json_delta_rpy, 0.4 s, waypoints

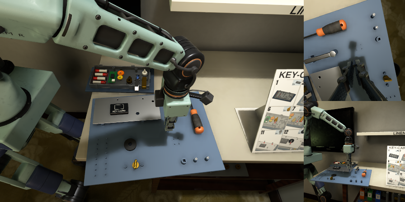R 530 63 94, 1 0 -100, 24 -97 0, 7. Base. Camera 506 -229 613, -7 59 -81, 99 16 3

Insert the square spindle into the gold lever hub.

{"arm": {"position": {"x": -90.6, "y": 110.9, "z": 7.6}, "rotation": {"roll": 0.0, "pitch": 0.5, "yaw": -2.0}, "grip": 0.04}}
